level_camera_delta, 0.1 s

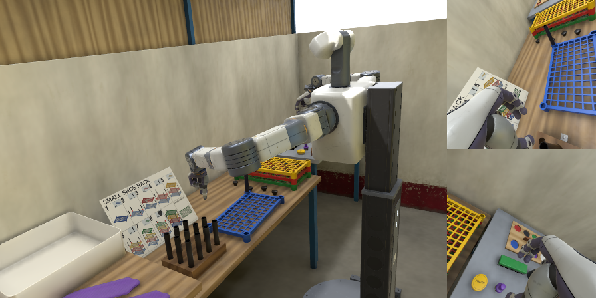R 453 477 2125, 0 100 0, -67 0 74, 60, tips 15 9 124, 24 84 125, 6 84 125, -10 40 66, -21 39 60. L -138 595 1312, 0 100 0, 16 0 -99, 35, tips 15 -22 125, 23 -72 125, 7 -71 125, -10 -40 66, -22 -39 59. Base. Camera 848, -3 30 95, 100 10 0

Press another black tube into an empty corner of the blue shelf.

R500500500500500500501t500500500i500501500m500501500r500500499l500500500 L489522476t500501500i500499500r500500500l500500500 B500500500
